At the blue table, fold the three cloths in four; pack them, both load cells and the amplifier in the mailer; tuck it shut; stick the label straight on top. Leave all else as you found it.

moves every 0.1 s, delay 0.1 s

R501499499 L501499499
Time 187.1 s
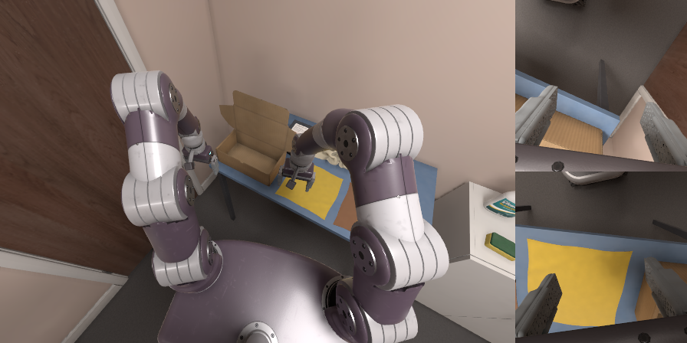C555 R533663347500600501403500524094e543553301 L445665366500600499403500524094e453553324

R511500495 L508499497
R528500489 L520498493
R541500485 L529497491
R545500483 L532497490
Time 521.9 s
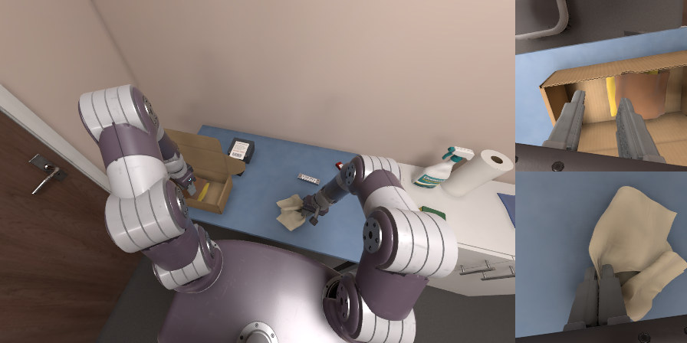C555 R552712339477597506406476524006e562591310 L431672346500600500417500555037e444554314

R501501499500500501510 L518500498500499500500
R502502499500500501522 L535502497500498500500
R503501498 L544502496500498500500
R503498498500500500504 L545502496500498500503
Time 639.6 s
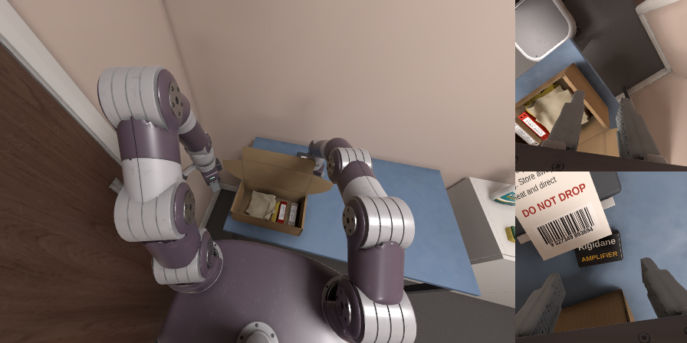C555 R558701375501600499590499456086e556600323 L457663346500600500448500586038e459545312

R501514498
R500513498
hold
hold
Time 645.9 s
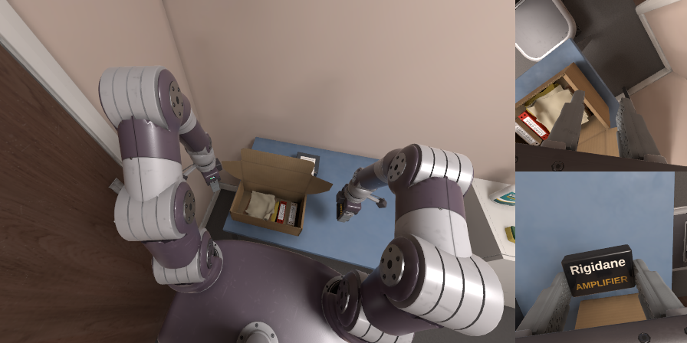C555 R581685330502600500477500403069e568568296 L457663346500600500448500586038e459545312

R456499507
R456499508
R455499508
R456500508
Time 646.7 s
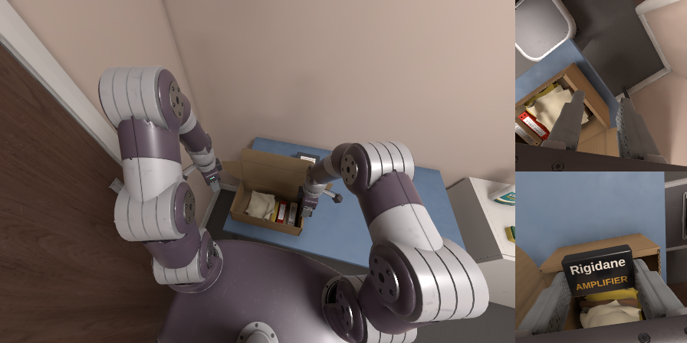C555 R548686336501600499476499403069e548570300 L457663346500600500448500586038e459545312

R472524507
R485531503
R495523501501500500500
R499509500
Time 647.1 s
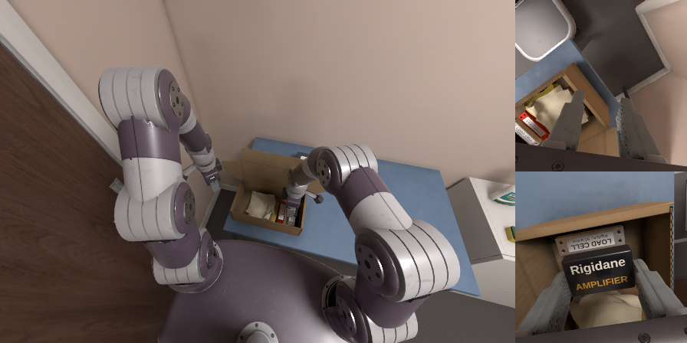C555 R534696339501600498476499403069e541578306 L457663346500600500448500586038e459545312

hold
hold
R498508501
R497517503500499501500
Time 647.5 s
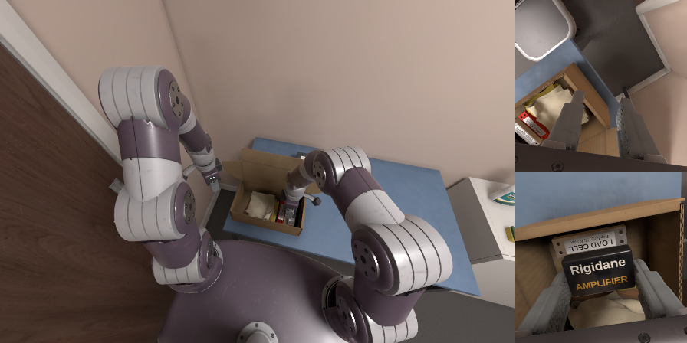C555 R533698339501600499476500403069e540580306 L457663346500600500448500586038e459545312

R496522503
R497520503501499501500
R498516501502500501500
R500511499
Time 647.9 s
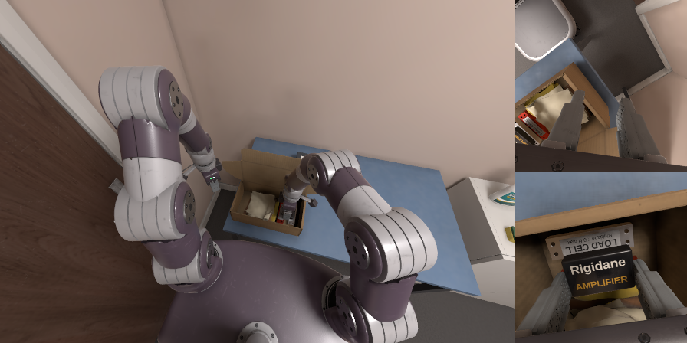C555 R532707341500600499477499403069e539588310 L457663346500600500448500586038e459545312

R500508498
R500507499500500500500
R500505499
hold
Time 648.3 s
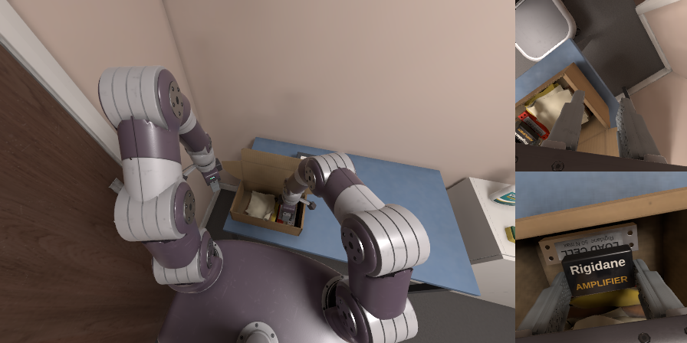C555 R532711341500600500476500403069e539591311 L457663346500600500448500586038e459545312

hold
hold
R501499499500500500511
R501500499
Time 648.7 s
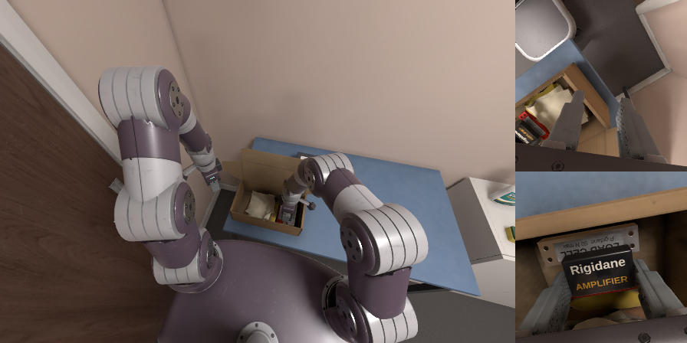C555 R532712341500600500476500403074e539592311 L457663346500600500448500586038e459545312

hold
hold
hold
hold
R500482499
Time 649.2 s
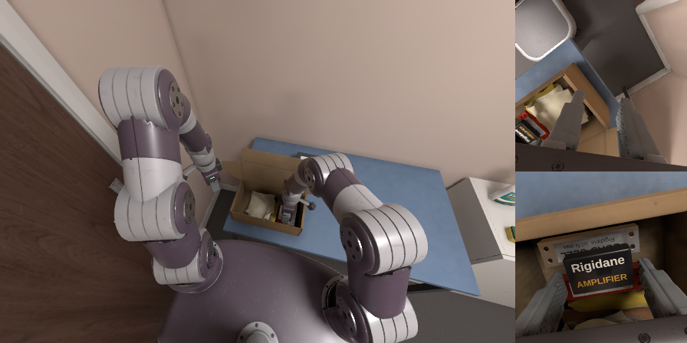C555 R532712341500600500476500403080e539592311 L457663346500600500448500586038e459545312

R500465498
R501456498
R502458497500501500496
R507461495500505500500
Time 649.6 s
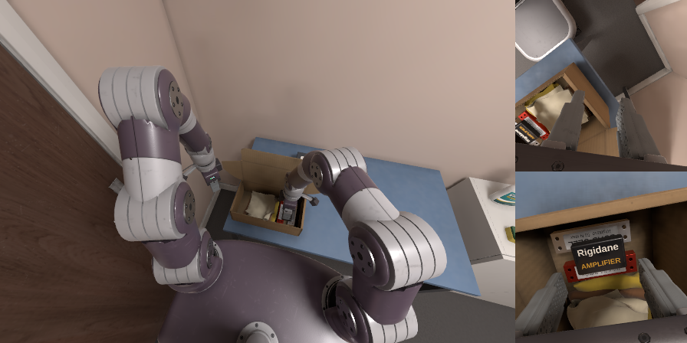C555 R532698340500600500476500403080e540582308 L457663346500600500448500586038e459545312

R512466491499511500496
R517469488499515500500
R519472487499517500496
R520474486500518500500
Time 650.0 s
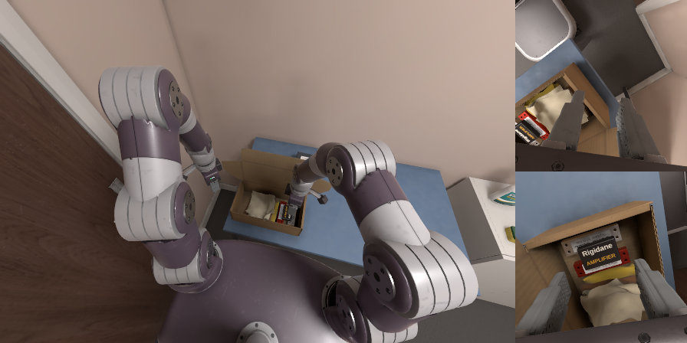C555 R537685337499600501461500408069e543570301 L457663346500600500448500586038e459545312

R521477487501518501496e515482480
R523482489503517503500e516485480
R525486490504517504496e517488482
R526488491504517504500e516488483
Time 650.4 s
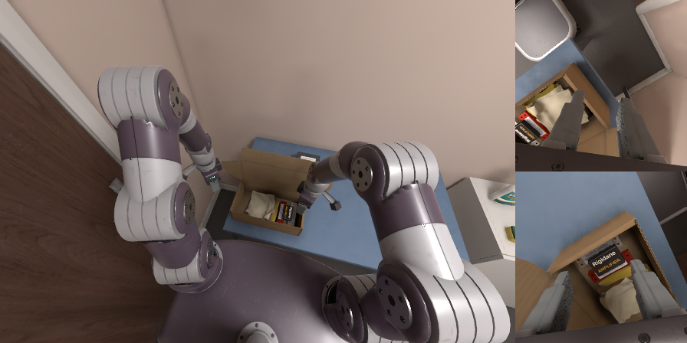C555 R546676333496600504439501420061e549562293 L457663346500600500448500586038e459545312

R525488491504517504496e515490482
R524488491505517504500e514491482
R525488492505517504496e513489485 Le500500499
R525488492505516503500e512489486
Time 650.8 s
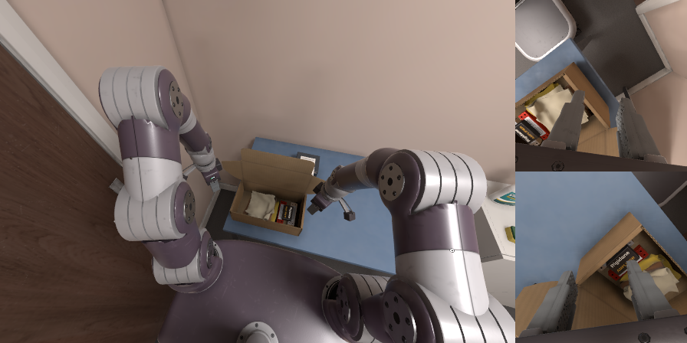C555 R555672330492599511424501435057e556558285 L457663346500600500448500586038e459545312

R525489492505516503496e511489486
R525488491505517504500e511490486 Le500499501
R523489492505516504496e509493485
R515493495503510502500e505497490
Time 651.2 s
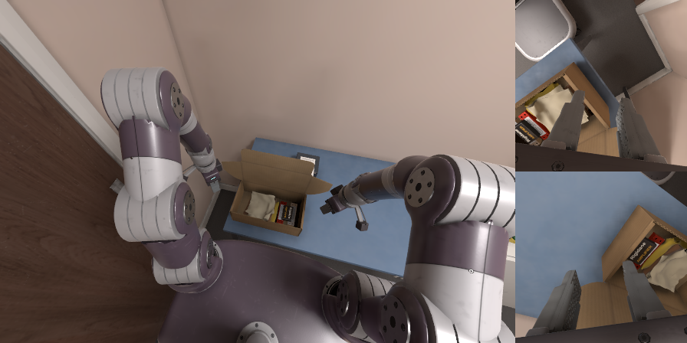C555 R567668327490597522409500458045e561554279 L457664346500600500448500586038e459546313

R505497498501503500496e502499497
R500499499e501500501
R500500499500500500496e501500501
R500500499
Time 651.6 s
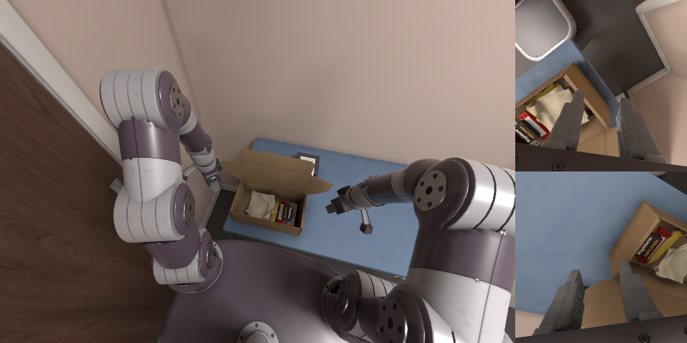C555 R569666326490596524407500463037e562553276 L457664346500600500448500586038e459545313

R500500499500500500496
hold
R500499499500500500497 B497501499
B487506500
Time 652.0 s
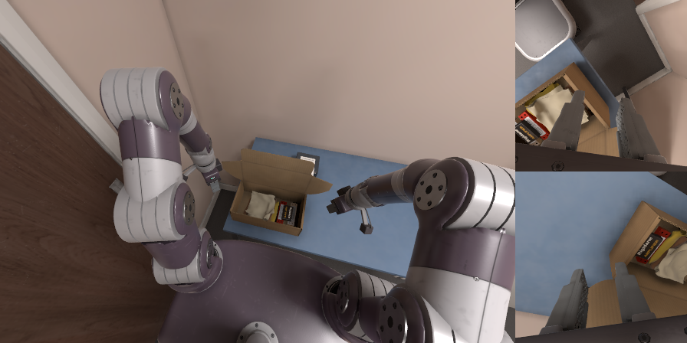C555 R569666326490596524407500464030e562553276 L457664346500600500448500586038e459545313

B473514500
B460521501
B453525501
B452525502
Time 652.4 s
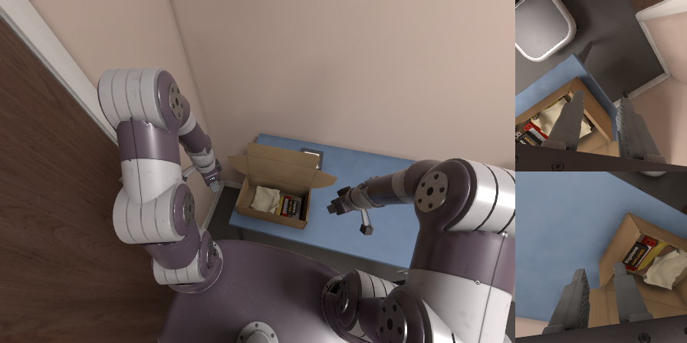C556 R568666325490596524407499464030e562553276 L456664345500600500448500586038e459545313

B459522501
B471515501
B487507500
hold
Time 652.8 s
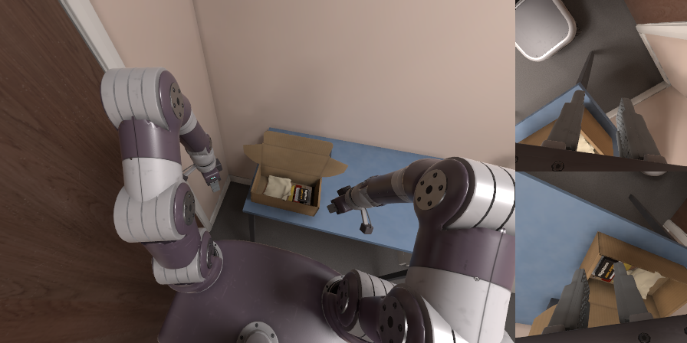C555 R570666327491596525407500464030e565553279 L458664347501600500448500586038e462545316

hold
hold
hold
hold
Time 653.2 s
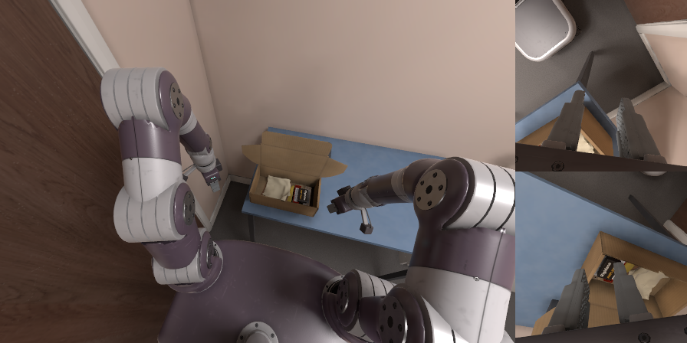C556 R569667326490597524407499464030e561553275 L457664346500600500448500586038e458545312

hold
hold
hold
hold
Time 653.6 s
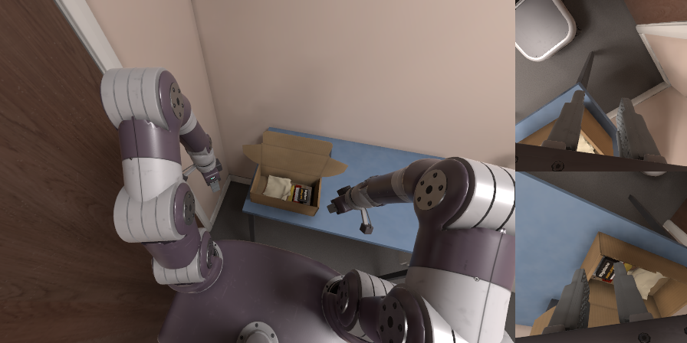C555 R569666326490596524407500464030e562553276 L457664346500600500448500586038e459545313

hold
R508500507500504503497 L503501509500495496497
R516502515501509507500e515507514 L507503519501489492500
R520503521501511508497e519508518 L509504525501486490497
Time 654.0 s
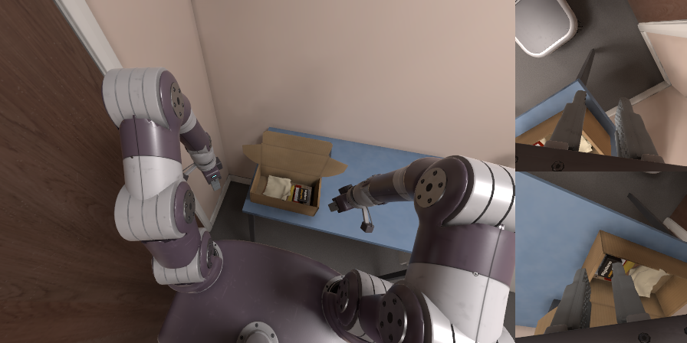C555 R570666328489596525406498465027e563553278 L458664348502600500446501584035e459546314

R521503522501511508500 L510504526500486490500
R520502521501511508497 L509504526500487490497
R520502519501511508500 L509503524501486490500
R520502519501511508497 L509503523501486490497
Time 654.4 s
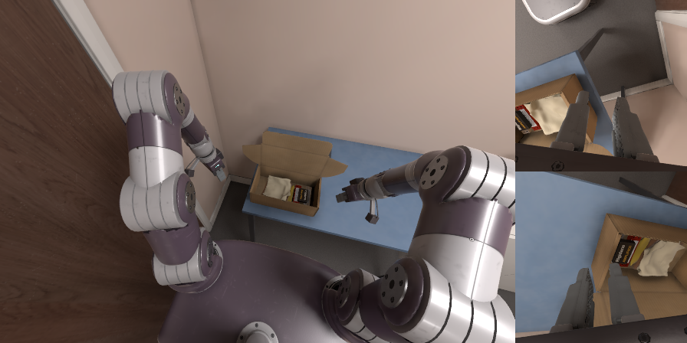C555 R580668337481594528403485482021e570557284 L462666360517598502430511570029e456551320

R520502520501512508500 L509503524501486490500
R520502520501512507497 L509503525501486490497
R520502521501511507500 L508503526501486490500
R520502520501511508497 L508503525501486490497
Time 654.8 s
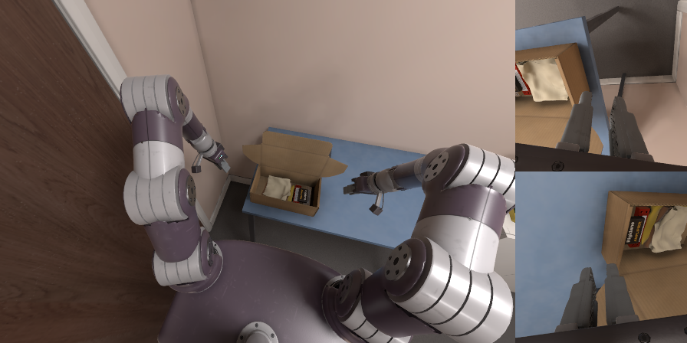C555 R588669346475591532403474498015e578563289 L466668371530595508419521555023e454556326

R520502520501510508500 L508503525501486490500
R517502524501508505497 L509503525501487490497
R513503528501505503500 L508503526501487491500
R510504531501502501497 L508504530501491494497
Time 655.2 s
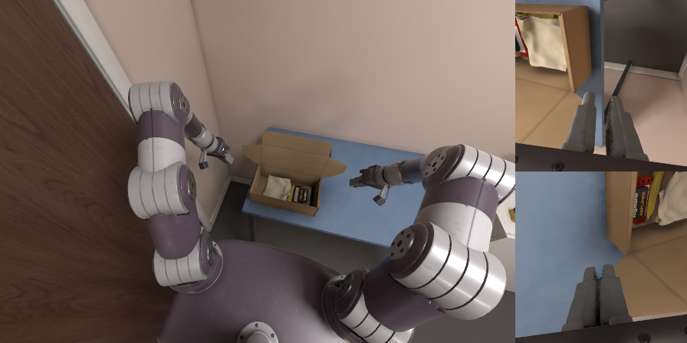C555 R596671356470588536407465510008e585569295 L469670382541590515414532539017e452561331

R508505531 L509505535501495497500
R508505532 L510506538501498498497
R506505532 L512505539
R500503532 L515504536501500500497
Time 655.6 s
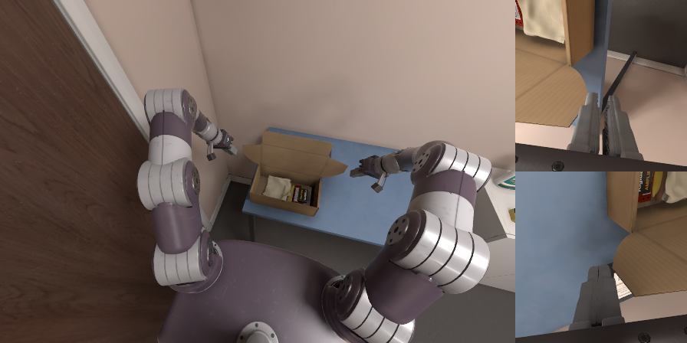C555 R600673369470588537407464511000e588576302 L473672396544588518413536533011e453569338

R491502531 L521503531
R480500523 L529502518501500500497
R474499514 L534500506
R481497506 L523499499
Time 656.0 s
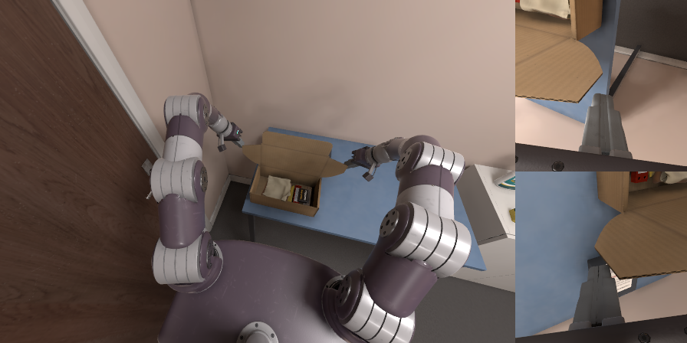C556 R596674379470588536407464511000e586583309 L481674407544588518413536534000e458577343

R492498500 L509499497
L501499498
R499500499
hold
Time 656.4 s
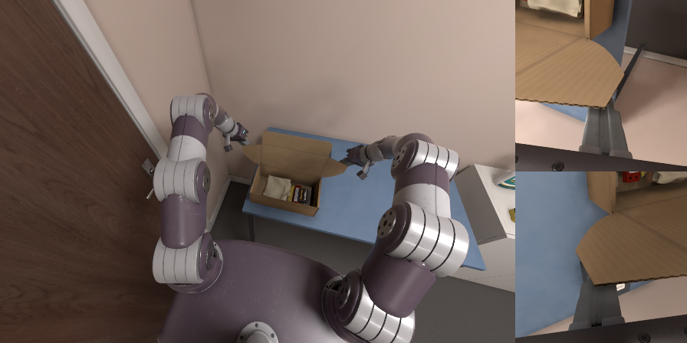C555 R591674381470588537407464511000e583582310 L487674407544588519413536534000e461577344

hold
R499499499 L499499499
R498499499
L499499498
hold
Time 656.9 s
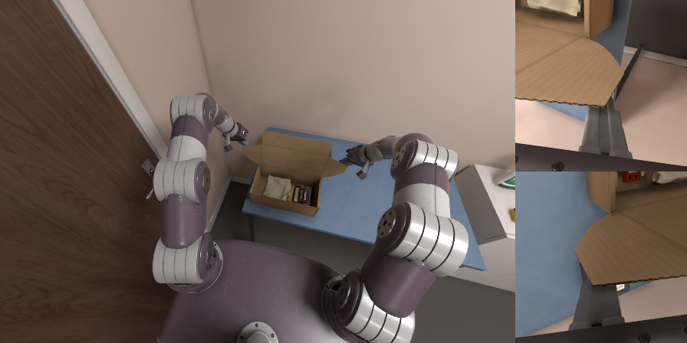C555 R591674382470588537407464511000e583582310 L487674407544588519413536534000e461577344

hold
hold
R498499492 L498499492
R496499484 L496499485
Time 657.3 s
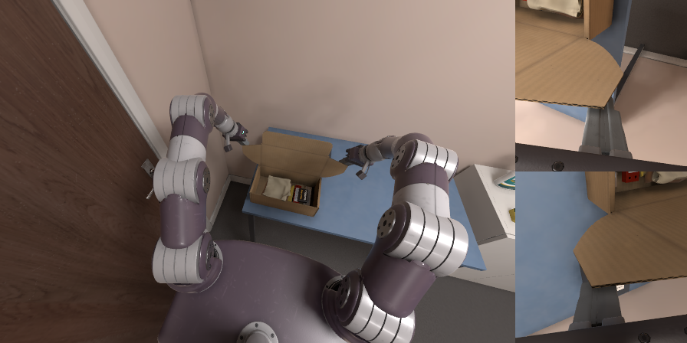C555 R591674381470588537407464511000e583582310 L487674407544588519413536534000e461577343

R495498480 L494498481
R495498480 L494499479
R495499480 L495499480
R495499481 L497499481
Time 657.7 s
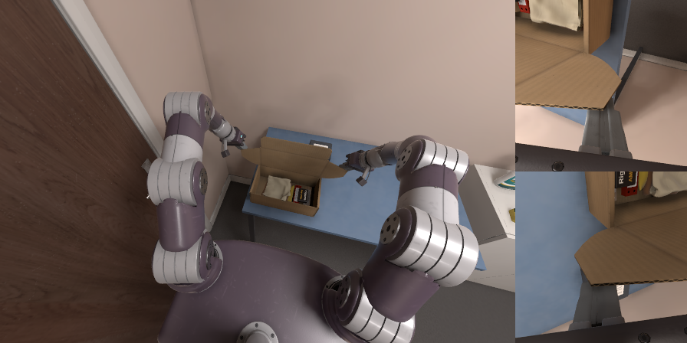C555 R589674374470588537407464511000e582578306 L485674400544588519413536534000e460573341

R492499482 L499500481
R489499483 L502499480
R487499485 L504499480
R486499486 L506499481
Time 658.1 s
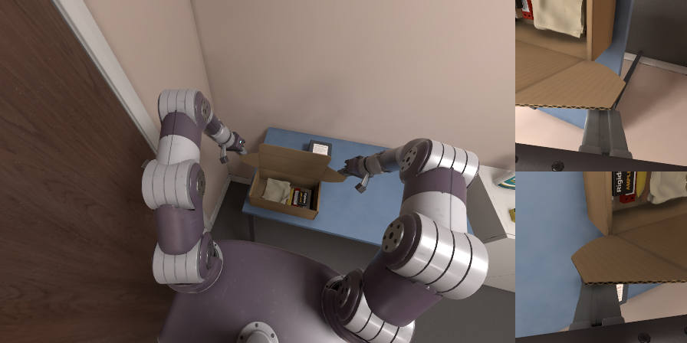C555 R585674367470588537407464511000e580574302 L485674392543588519413536534000e460569337

R485499487 L507499482
R485500489 L508500483
R490500493 L505500489
hold
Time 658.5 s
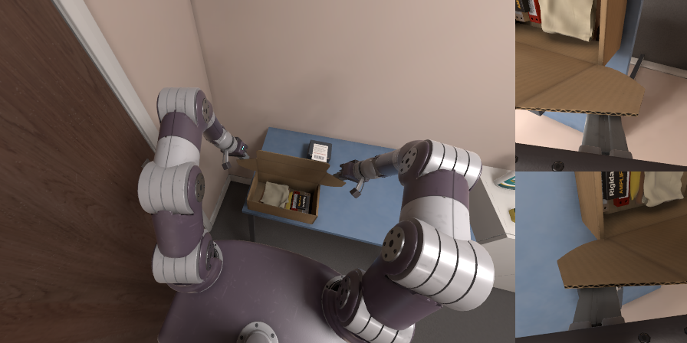C555 R580674363470588537407464511000e577571300 L488674385543588519413536534000e461567334

R499499498 L500499498
hold
hold
R500499499
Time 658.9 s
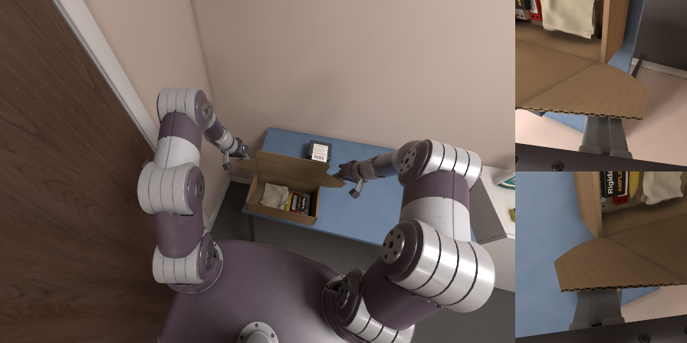C555 R579674363470588537407464511000e577571300 L488674385544588519413536534000e462566334

hold
hold
R500499500 L500499500
R504499506 L499499507
R507499513 L498499515
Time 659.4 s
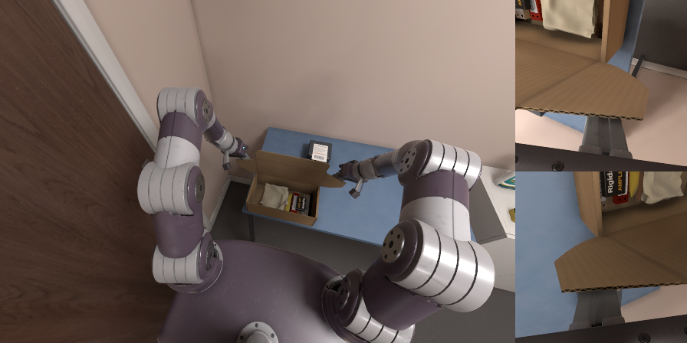C555 R579674363470588537407464511000e577571300 L488674385544588519413536534000e462566334

R510499517 L497499520
R510499517 L498499520
R510498516 L498498520
R508497515 L498497518
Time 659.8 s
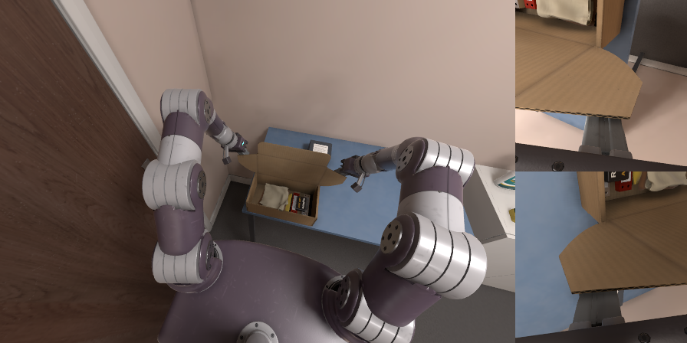C555 R583674369470588537407464511000e579574303 L487674393544588519413536534000e461569337

R505498509 L498498511
hold
hold
hold
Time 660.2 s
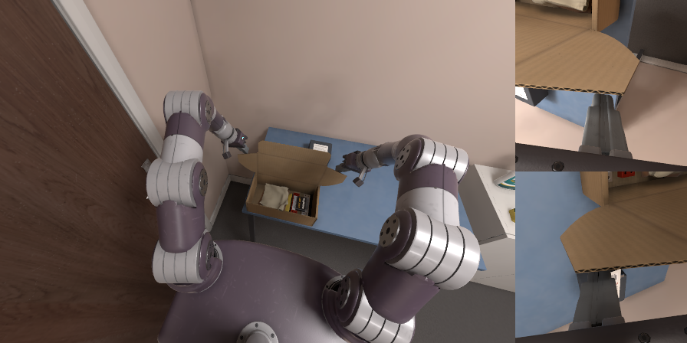C555 R585673374470588537407464511000e580576306 L486674398544588519413536534000e461572339

hold
R500499499 L500498500
R500495499e500496502 L500494500e500496502
R500487499e500489501 L500487499e501488502
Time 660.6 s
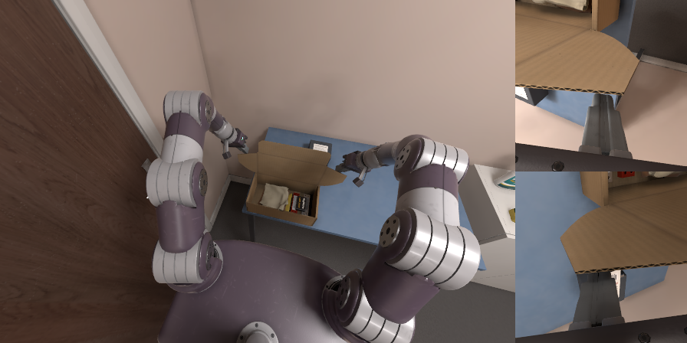C555 R585673374470588537407464511000e580576306 L486673398544588519413536534000e461572339

R500479499e500480502 L499479498e500480502
R499473499e500475501 L499474498e500476501
R499469499e499473500 L500470498e500474500
R500470499e499474500 L500470499e501474500
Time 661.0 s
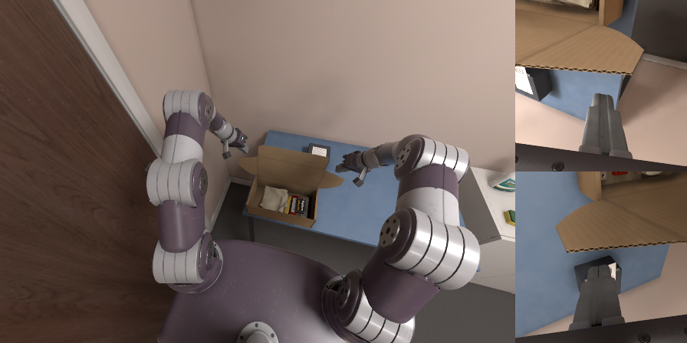C555 R585673374470588537407464511000e580576306 L486673398544588519413536534000e461571339

R500473499e500476501 L500473499e501476501
R500477499e500478502 L500477499e500479502
R500482499e501482503 L500482499e500483503
R500490499 L500490499e500490503
